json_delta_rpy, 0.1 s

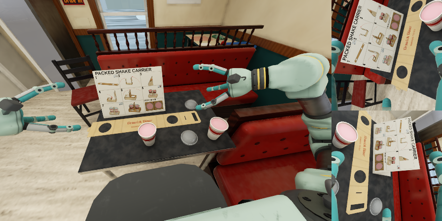R 434 -214 328, 56 68 -47, 83 -39 41, 142, tips 0 -82 147, 71 41 147, -71 41 147. L 414 279 310, 67 -51 -54, -72 -62 -32, 142, tips 0 82 147, 71 -41 147, -71 -41 147. Base. Camera 104 -14 566, 70 -12 -71, -17 -99 0

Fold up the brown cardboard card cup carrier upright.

{"right": {"position": {"x": 0.1, "y": 0.4, "z": 0.1}}, "left": {"position": {"x": 0.1, "y": 0.4, "z": -0.1}}, "base": {"forward": 9.4, "left": 23.9, "turn_left": -0.2}}
